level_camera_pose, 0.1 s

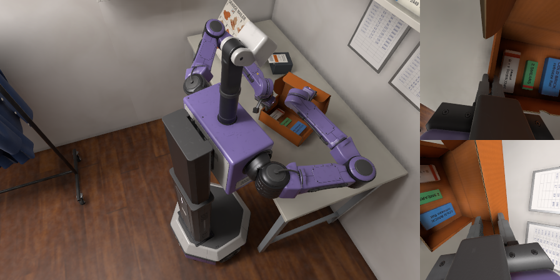R 465 855 824, 57 57 59, 39 -82 41, 34. L 305 1015 914, 26 93 27, 72 0 -70, 9. Base. Camera 1086, 1 82 57, 100 -1 0
R616714456557557559539418541034 L576754479526593527572500430009 B500500500

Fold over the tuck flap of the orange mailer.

R617721457557557558540418541034 L576754479526593527572500430008
